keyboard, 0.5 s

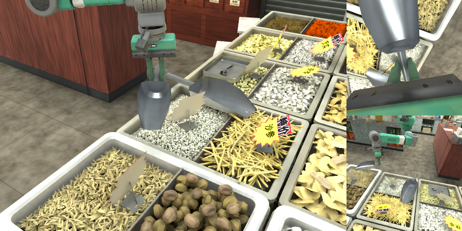R -45 395 758, 5 100 3, -100 5 2, 18. Base. Camera 596, 0 57 82, 100 0 0

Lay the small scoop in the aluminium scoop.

> d69 f1 w96 k2 q20 l4 x18
